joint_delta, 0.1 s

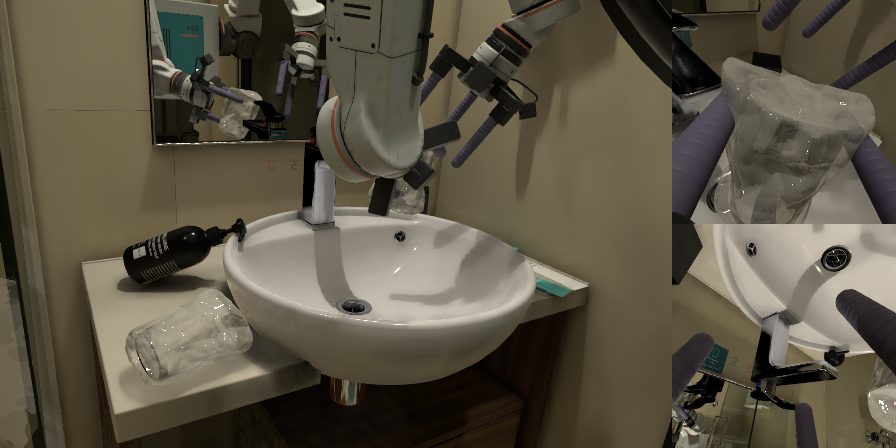R joints 151 -6 -6 109 73 -36 37, 669 -171 252, 42 34 -84, -88 -6 -47, 108. L joints 140 -8 17 126 -51 71 7, 595 -59 231, 65 -71 -28, -60 -70 40, 78. Torso joints 757. Camera 44 382 361, 82 -49 -31, -50 -87 6

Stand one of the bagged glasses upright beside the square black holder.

R530558534541501488409503 L501500500500501499500491
